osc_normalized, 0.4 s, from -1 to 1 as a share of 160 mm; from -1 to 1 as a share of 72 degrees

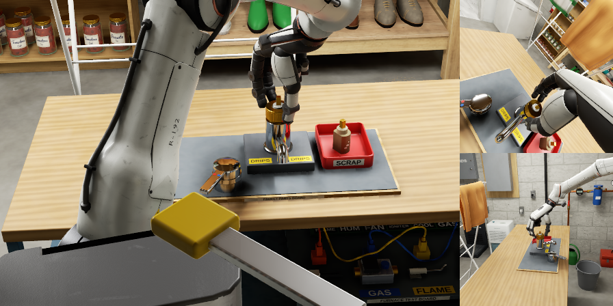R 594 -364 132, 0 -1 -100, 97 23 0, 55, tips 21 28 177, 34 104 178, 9 105 178, -14 57 94, -30 55 84. Camera -642 7 858, 82 -18 -54, -24 -97 -3

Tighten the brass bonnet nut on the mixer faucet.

[0.003, -0.004, 0.001, -0.001, 0.000, 0.521, 0.19, 0.000, 0.000, 0.000, 0.000, 0.000, 0.000, 0.000, 0.000, 0.000, 0.000, 0.000, 0.000, 0.000, 0.000, 0.000]
